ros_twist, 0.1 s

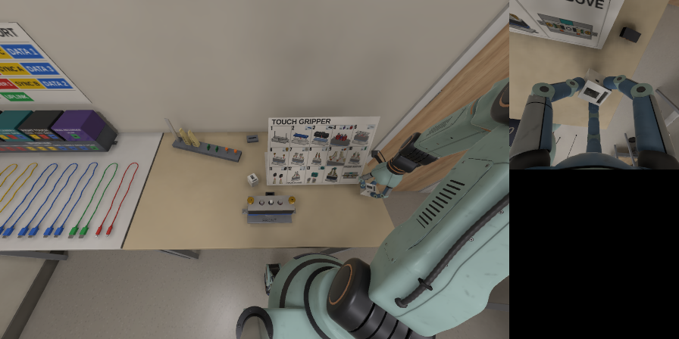R 346 -263 69, 0 1 -100, -32 -95 0, 34, tips 0 -24 146, 22 12 146, -23 12 146. Base. Head 0 58. Camera 38 210 705, 53 0 -85, 0 -100 0

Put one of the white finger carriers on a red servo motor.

twist: {linear: {x: -0.001, y: -0.001, z: 0.140}, angular: {x: -0.06, y: 0.03, z: 0.07}}
gripper: {position: 0.019}
thumb: {thumb_x: 0.000, thumb_y: 0.000, thumb_z: 0.000}
index: {index_x: 0.000, index_y: 0.000, index_z: 0.000}
middle: {middle_x: 0.000, middle_y: 0.000, middle_z: 0.000}
cmd_vel: {linear: {x: 0.000, y: 0.000}, angular: {z: 0.00}}
head: {pan: 0.00, tilt: 0.00}
